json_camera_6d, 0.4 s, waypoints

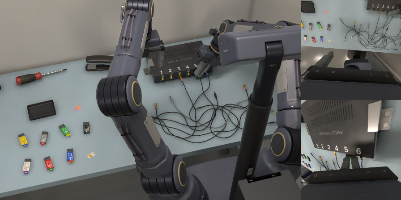R 190 -107 1966, -47 66 58, 85 16 50, 7. L -28 -105 1553, 1 66 75, 97 -19 15, 110. Camera 1446, -1 -66 -75
{"right": {"position": [0.190, -0.107, 1.966], "rotation": [-0.244, -0.733, 0.635, 0.849, 0.155, 0.505], "gripper": 0.007}, "left": {"position": [-0.028, -0.105, 1.553], "rotation": [-0.245, -0.726, 0.642, 0.969, -0.193, 0.151], "gripper": 0.110}}

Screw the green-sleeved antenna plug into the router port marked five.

{"right": {"position": [0.190, -0.107, 1.966], "rotation": [-0.252, -0.727, 0.639, 0.892, 0.082, 0.445], "gripper": 0.022}, "left": {"position": [-0.027, -0.105, 1.553], "rotation": [-0.245, -0.727, 0.642, 0.969, -0.193, 0.151], "gripper": 0.110}}
